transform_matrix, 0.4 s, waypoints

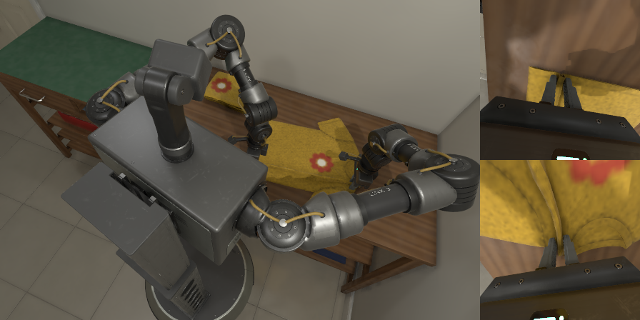R 513 -374 14, 0 0 -100, 93 37 0, 15. L 369 -17 14, 0 0 -100, 93 37 0, 16. Base. Camera -163 -285 942, 46 28 -84, 58 -81 4
right matrix: -0.371 0.928 0.003 0.513 0.928 0.371 -0.001 -0.374 -0.002 0.002 -1.000 0.014; gripper: 0.015
left matrix: -0.374 0.927 -0.002 0.369 0.927 0.374 -0.002 -0.017 -0.001 -0.002 -1.000 0.014; gripper: 0.016
base: 0.000 0.000 0.000

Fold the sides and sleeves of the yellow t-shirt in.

right matrix: -0.371 0.929 -0.004 0.513 0.929 0.371 -0.001 -0.374 0.001 -0.004 -1.000 0.011; gripper: 0.010
left matrix: -0.373 0.928 -0.001 0.370 0.928 0.373 0.000 -0.017 0.000 0.000 -1.000 0.012; gripper: 0.010
